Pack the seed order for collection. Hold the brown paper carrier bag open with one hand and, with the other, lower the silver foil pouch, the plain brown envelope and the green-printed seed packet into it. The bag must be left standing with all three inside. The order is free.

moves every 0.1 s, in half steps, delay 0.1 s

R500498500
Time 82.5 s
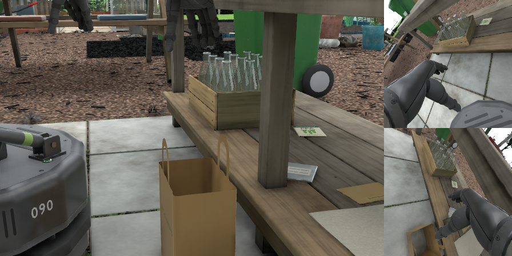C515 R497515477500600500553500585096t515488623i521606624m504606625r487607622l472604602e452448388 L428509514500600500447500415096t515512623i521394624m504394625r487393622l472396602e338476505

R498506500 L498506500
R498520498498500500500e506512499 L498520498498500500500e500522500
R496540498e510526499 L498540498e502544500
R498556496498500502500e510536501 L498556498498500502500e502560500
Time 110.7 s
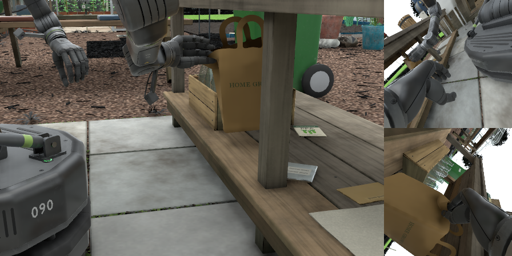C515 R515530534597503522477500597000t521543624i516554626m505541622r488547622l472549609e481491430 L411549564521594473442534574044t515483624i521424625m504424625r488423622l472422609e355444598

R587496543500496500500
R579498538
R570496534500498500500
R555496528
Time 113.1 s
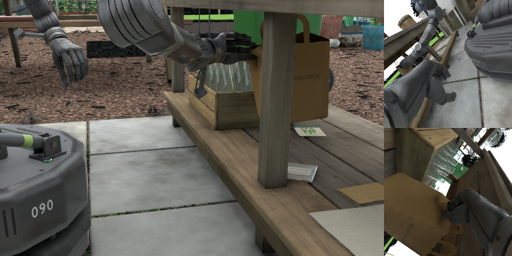C515 R542530548597504525475500597000t521543624i516554626m505541622r488547622l472549609e473500444 L411549564521594473442534574044t515483624i521424625m504424625r488423622l472422609e355444599

Re458514521
Re464512520
R500498498e470510517
Re474508517
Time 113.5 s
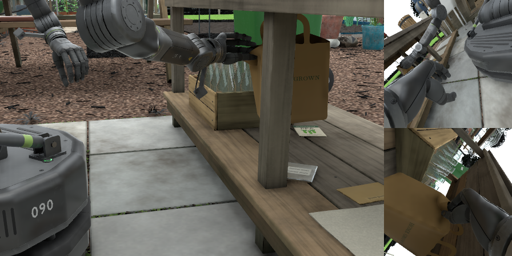C515 R542530548597504525475500597000t521543624i516554626m505541622r488547622l472549609e464503448 L411549564521594473442534574044t515483624i521424625m504424625r488423622l472422609e355444598

Re478506517
Re479506514
Re481504514
Re483504514
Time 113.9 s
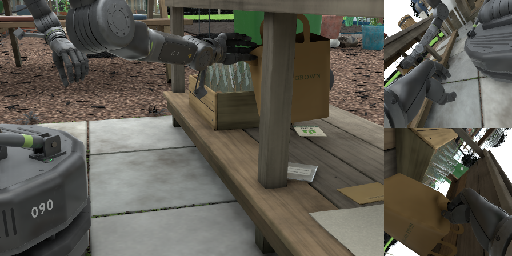C515 R542530547597504525475500597000t521543624i516554626m505541622r488547622l472549609e458504450 L411549564521594473442534574044t515483624i521424625m504424625r488423622l472422609e355444599

Re485502514
Re485504514
hold
Re485502514
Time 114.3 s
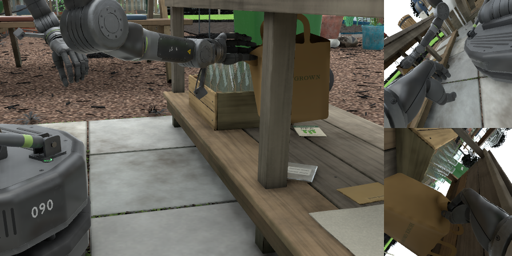C515 R542530547597504525475500597000t521542624i516553626m505541622r488547622l472549609e455505453 L411549564521594473442534574044t515483624i521424625m504424625r488423622l472422609e355444599

Re484502516
hold
Re491502511
hold
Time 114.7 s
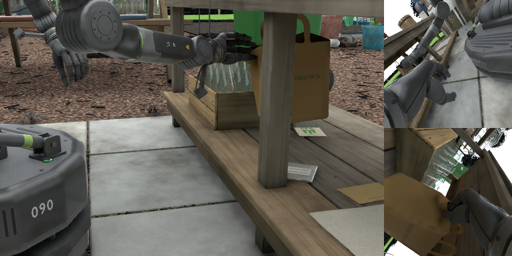C515 R542530547597504525475500597000t521542624i516553626m505541622r488547622l472549609e453505455 L411549564521594473442534574044t515483624i521424625m504424625r488423622l472422609e355444599

hold
hold
R517496506
R536496512
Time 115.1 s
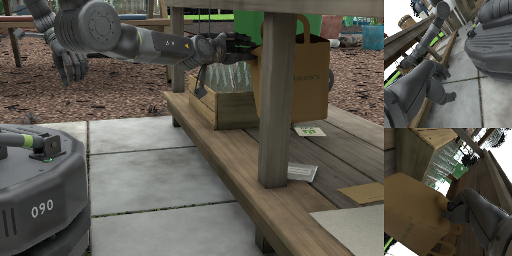C515 R542530548597504525475500597000t521542624i516553626m505541622r488547622l472549609e452506456 L411549564521594473442534574044t515483624i521424625m504424625r488423622l472422609e355444599

R559496522
R569496526500498502500
R576494530
R578494528
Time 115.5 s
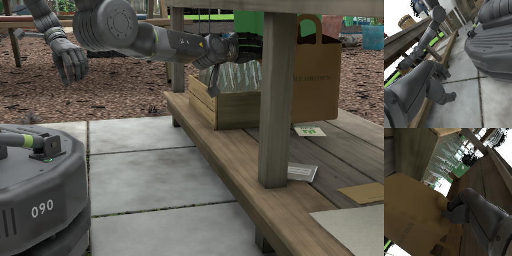C515 R552530551597504526474500597000t521542624i516553626m505541622r488547622l472549609e461504460 L411549564521594473442534574044t515483624i521424625m504424625r488423622l472422609e355444599

R574494528500498502500
R571494526
R561494523
R550494519
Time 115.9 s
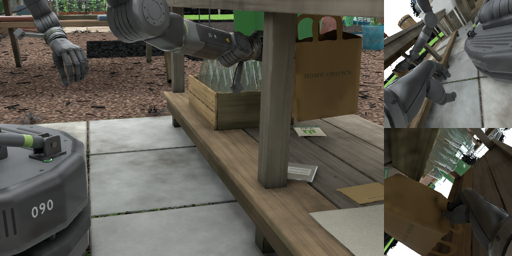C515 R568529557596505527473500596000t521542624i516553626m505541622r488547622l472549609e476500468 L411549564521594473442534574044t515483624i521424625m504424625r488423622l472422609e355444599

R540494516
R529496511
R515498506
hold
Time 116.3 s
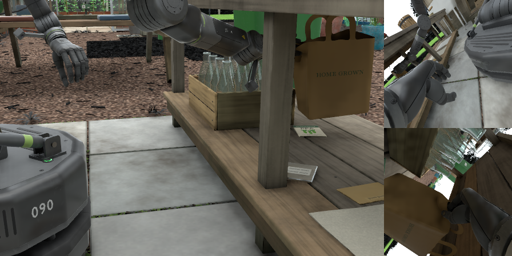C515 R576529561596505527473500596000t521542624i516553626m505541622r488547622l472549609e484495475 L411549564521594473442534574044t515483624i521424625m504424625r488423622l472422609e354444599

hold
hold
hold
hold
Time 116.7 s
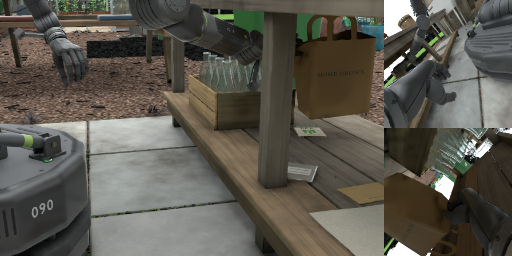C515 R577529561596505527473500596000t521542624i516553626m505541622r488547622l472549609e484495475 L411549564521594473442534574044t515483624i521424625m504424625r488423622l472422609e354444599

hold
hold
hold
R500496500
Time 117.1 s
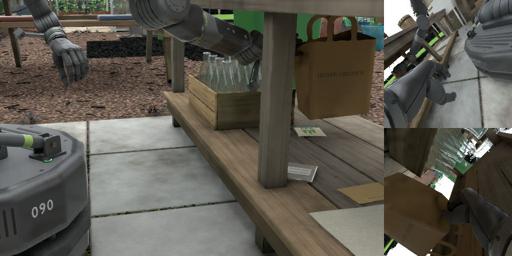C515 R577529561596505527473500596000t521542624i516553626m505541622r488547622l472549609e484495475 L411549564521594473442534574044t515483624i521424625m504424625r488423622l472422609e354444599

hold
hold
hold
hold
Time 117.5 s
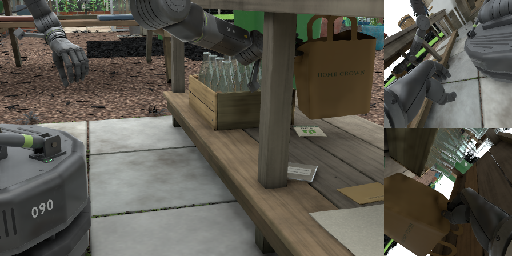C515 R577529561596505527473500596000t521542624i516553626m505541622r488547622l472549609e484494476 L411549564521594473442534574044t515483624i521424625m504424625r488423622l472422609e354444599

hold
hold
hold
hold
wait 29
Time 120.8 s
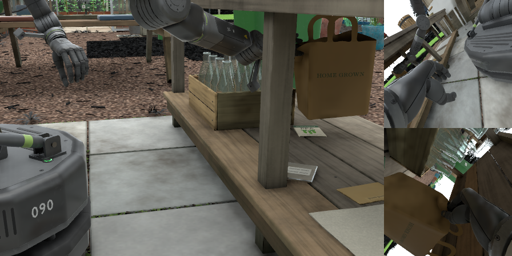C515 R577529561596505527473500596000t521542624i516553626m505541622r488547622l472549609e484494476 L411549564521594473442534574044t515483624i521424625m504424625r488423622l472422609e354444599

hold
hold
hold
hold
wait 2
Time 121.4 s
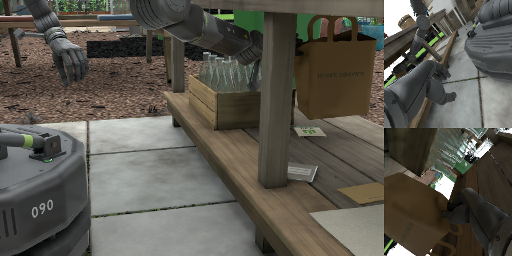C515 R577529561596505527473500596000t521542624i516553626m505541622r488547622l472549609e484494476 L411549564521594473442534574044t515483624i521424625m504424625r488423622l472422609e354444599

hold
hold
hold
hold
